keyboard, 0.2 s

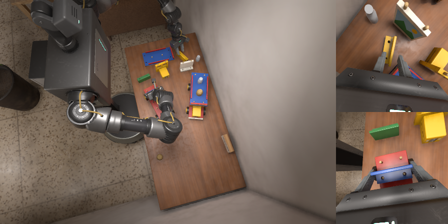R -104 1237 456, -26 86 44, 87 1 49, 95. L 92 1230 764, 23 94 -25, -73 0 -68, 32. Camera 1310, 0 97 24, 100 0 0

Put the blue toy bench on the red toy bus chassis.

R> s1 z15 L> d1 f5 s2
